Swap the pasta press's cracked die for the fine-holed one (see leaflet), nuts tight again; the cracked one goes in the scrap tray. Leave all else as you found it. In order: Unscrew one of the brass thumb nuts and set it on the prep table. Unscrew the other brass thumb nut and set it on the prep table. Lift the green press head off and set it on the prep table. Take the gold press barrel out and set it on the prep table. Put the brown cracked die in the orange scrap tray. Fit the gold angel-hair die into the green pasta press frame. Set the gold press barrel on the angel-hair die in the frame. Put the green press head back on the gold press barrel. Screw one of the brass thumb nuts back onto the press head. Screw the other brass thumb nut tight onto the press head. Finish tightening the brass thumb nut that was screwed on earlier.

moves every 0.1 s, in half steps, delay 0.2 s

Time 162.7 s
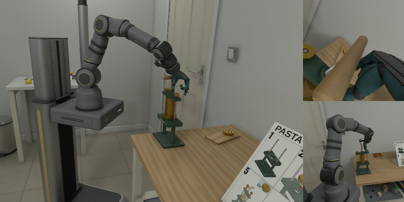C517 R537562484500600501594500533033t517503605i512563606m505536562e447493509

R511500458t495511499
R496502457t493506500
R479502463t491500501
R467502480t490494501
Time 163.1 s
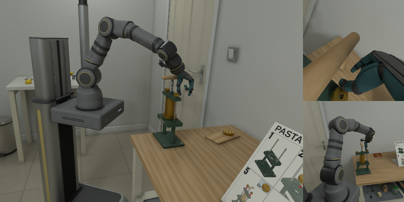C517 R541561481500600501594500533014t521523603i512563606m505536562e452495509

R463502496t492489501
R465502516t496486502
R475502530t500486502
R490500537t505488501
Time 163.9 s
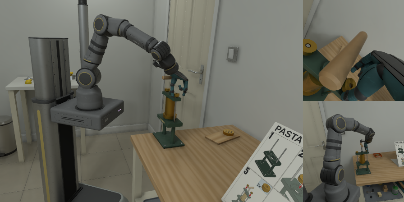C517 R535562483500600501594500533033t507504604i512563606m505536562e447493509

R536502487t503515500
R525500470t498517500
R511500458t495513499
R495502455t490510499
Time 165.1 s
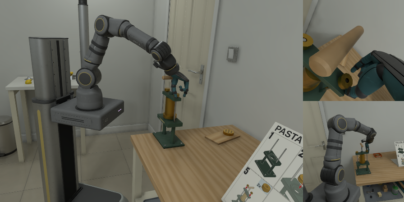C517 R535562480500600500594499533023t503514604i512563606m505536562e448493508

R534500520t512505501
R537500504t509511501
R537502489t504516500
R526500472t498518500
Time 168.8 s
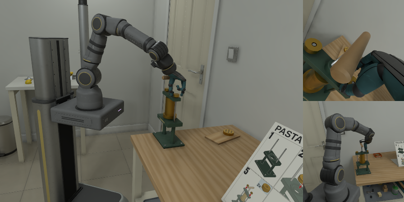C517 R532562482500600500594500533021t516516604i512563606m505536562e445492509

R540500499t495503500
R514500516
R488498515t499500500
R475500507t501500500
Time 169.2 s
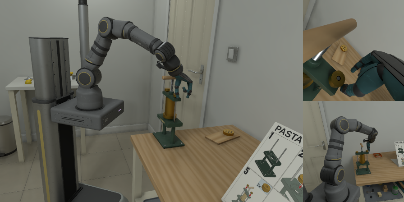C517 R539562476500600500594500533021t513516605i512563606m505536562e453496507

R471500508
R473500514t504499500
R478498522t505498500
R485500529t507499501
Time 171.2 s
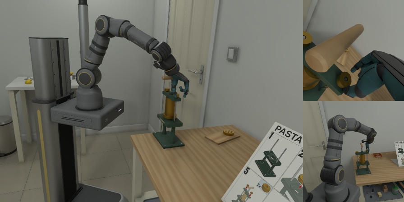C517 R535562478500600499594500533021t507516604i512563606m505536562e448493509

R484498503t507505500
R491498480t500503500
R495500474t496502500
hold
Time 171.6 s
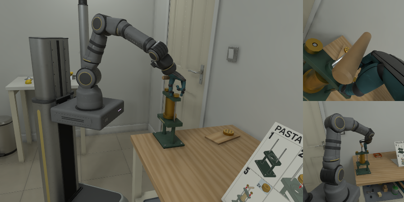C517 R532562482500600500594500533023t517514605i512563606m505536562e444492510

hold
hold
hold
R501498497510502503500
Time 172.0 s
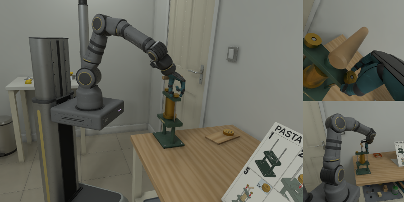C517 R531562479500600500594500533021t513516605i512563606m505536562e445492509

R502498495518504504500
R502500493528506507500
R502500493537508508500
R502500493542508511500
R501500491544508510500
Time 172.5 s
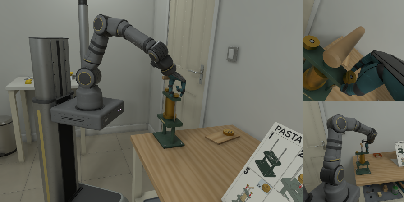C517 R531562479498600508595500531021t513516605i512563606m505536562e447493508

R501502491544508510500
R501502491546510509500
R502502493546510511500
R502502493546510511500
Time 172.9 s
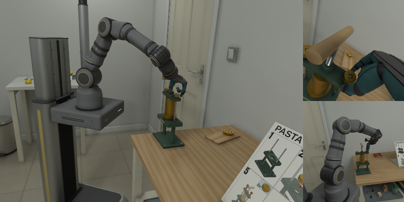C517 R531562479493595530596498527021t513516605i512563606m505536562e453497504

R502502493546508511500
R500504494546508509500e532532470
R500504494544508510500
R500504494544508510500
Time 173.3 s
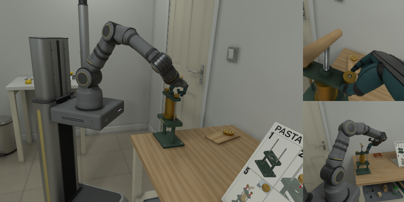C517 R531562479490584554598499521021t513516605i512563606m505536562e459501498

R500502494537508508500
R500502494530506506500
R499500498518504504500
R499502498
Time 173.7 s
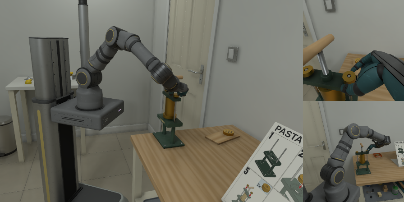C517 R531562478488568573599500517021t513516605i512563606m505536562e463506493

hold
hold
hold
Rt500507500i500494500
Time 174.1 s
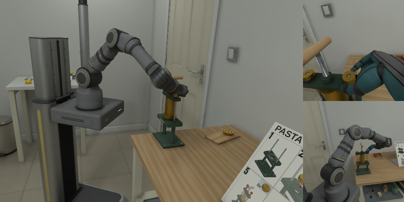C517 R531562478488561578599500515021t513516605i512563606m505536562e464508492

R501498502500502500500
R501498502500504500500t500507499i500493499
Rt500501499i501493499
Rt502520494i503481494m500500499
R500500500t505538482i507465482m500500498
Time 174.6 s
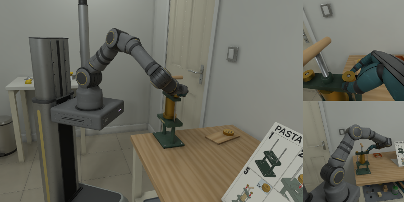C517 R531562478489561578599500514014t513521605i512558606m505536562e464507492

R498500501500506500500t508549468i510456468m500500497
R497500499500516500500
R496498499500528500500m500500497
R496498499500536500500
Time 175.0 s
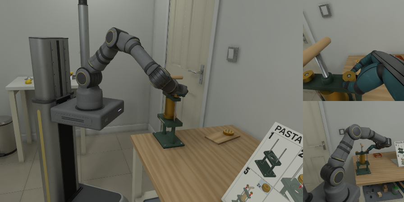C517 R531562478491561578599500512010t513523604i513556605m505536560e464507492

R498498501500542500500t508545470i510455468m500500497
R498500501500544500500
R498500501500544500500i510454467m500500497
R498498501500544500500
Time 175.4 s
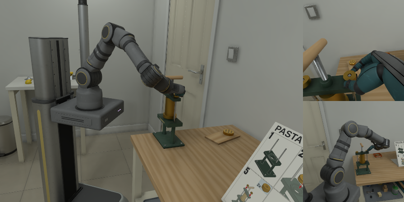C517 R531562479506561579600500492009t512525604i513557605m505536556e459502496

R498500501500544500500
R498498501500544500500m500501499
R500498500500544500500
R500498500500544500500
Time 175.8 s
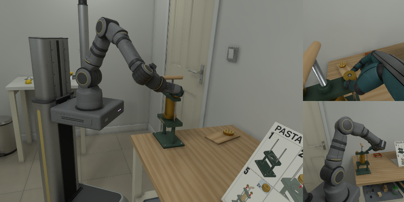C517 R530562479525561575595500469009t511525604i513557605m505536554e451496500

R500500500500544500500
R500500500500544500500
R498500501500544500500
R500498500500544500500
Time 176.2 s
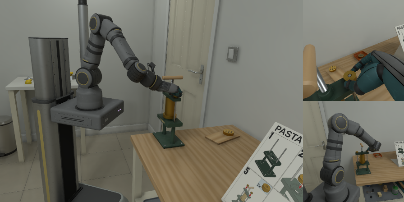C517 R530562479542561567585500447010t511525604i513557605m505537553e443492505

R500498500500544500500
R500498500500544500500
R499500498500538500500
R499500498
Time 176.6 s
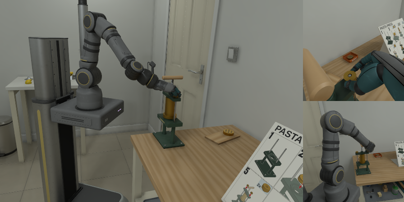C517 R530562479556561556570501429010t510525604i513557605m505537553e435490508

hold
hold
Rt511543471i510453467m500501499
hold
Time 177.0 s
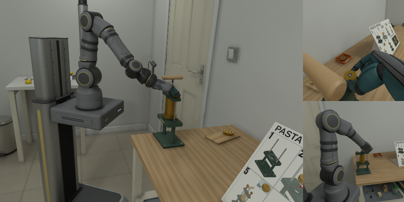C517 R530562479563561548561501421009t510526603i513558605m505537553e431489510

R501500497500500500500
hold
hold
hold
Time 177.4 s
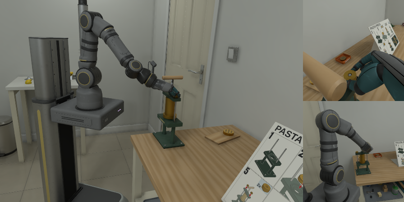C517 R530562480563561549561501421009t511527603i513559605m505538552e431489510

R501500497500500500500
hold
hold
hold
Rt511541473i510453469
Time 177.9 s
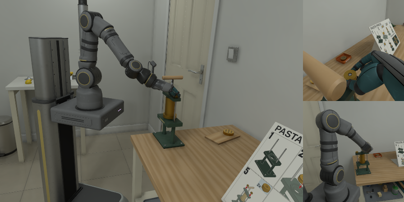C517 R530562480562561549561501421009t511527603i513559605m505538552e431489510

R502500495t505522491i503473490
R504498494500502500500t499500500i500500501
R505496496t499500500i495502500
R503498497498504501500t500500499i491504500
Rt500500499i497503499
Rt500499499i498504499
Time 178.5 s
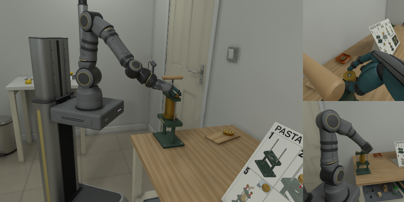C517 R530562479562561549561501421013t511524604i518560606m505538552e431489510

Rt501493500i498504500m500499504
Rt502493501i498501500m500498506
Ri499499500m500498506
Rt501499501i500498500m500500505
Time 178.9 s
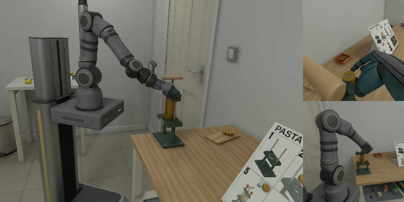C517 R530562479563562547560501420018t511520603i513564605m505538553e431489510

R502500499500496500500m500500504
R503500497500486500500
R503500497500474500500m500500502
R504500494502462499500
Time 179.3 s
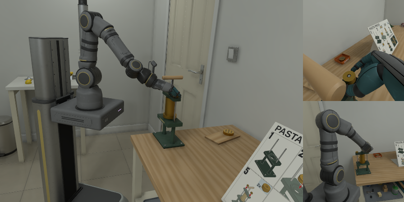C517 R530562479563562548560501420021t512516604i513563605m505536560e431489510

R505500496502454499500
R505500496500450500500
R502500495500450500500
R502502495500450500500
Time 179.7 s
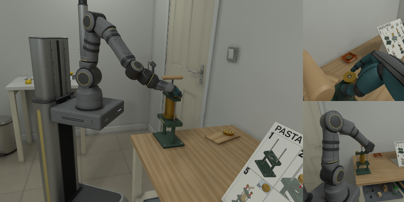C517 R531562479554561558573500432021t512516605i513563605m505536562e436490508

R503502497502450499500
R505502496500450500500
R505500496500448500500
R505500496500448500500
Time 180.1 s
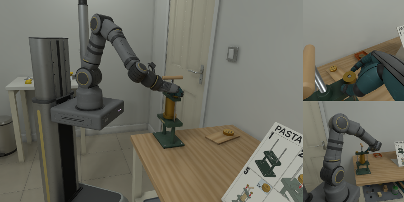C517 R531562479536561570589500455021t512516605i513563605m505536562e445493504

R506500498502448499500
R506500498502450499500
R506500498502450499500
R506500500500450500500
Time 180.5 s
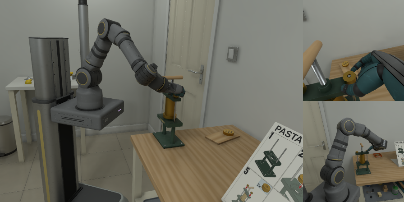C517 R531562479514561578598500482021t512516605i513563605m505536562e455499498

R506500500500450500500
R506500500500450500500
R506500500500454500500
R504500501502462499500
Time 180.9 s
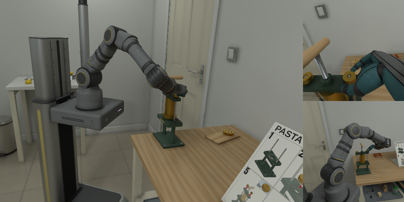C517 R531562479492561579599500510021t512516605i513563605m505536562e462506492

R503500501502472499500
hold
hold
hold
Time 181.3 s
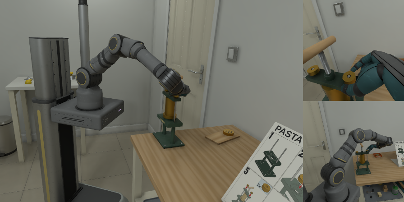C517 R531562478473561574594500534021t512516605i513563605m505536562e468515487

hold
hold
Rt500505500i500495500
R499498498500502500500
Rt500505500i500495500
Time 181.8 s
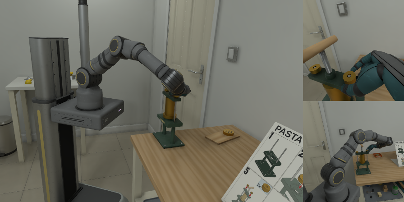C517 R531562479472561574593500536021t512516605i513562605m505536562e469515487

Rt500505500i500495500
R500500500500502500500t500501500i500499500
Rt502519494i503480493m500500499
R500500500500508500500t504537482i506464481m500500497
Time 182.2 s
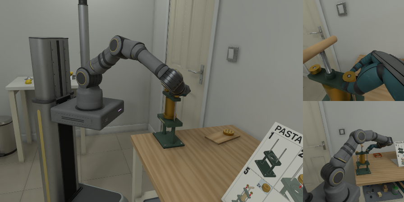C517 R531562478472561574594500535014t513521605i513558606m505536562e468515487

R497500499500518500500t507546470i509456469
R497498497500528500500m500500497
R497498497500536500500t507546470i509456469m500500497
R497498499500540500500t507544470i509455468
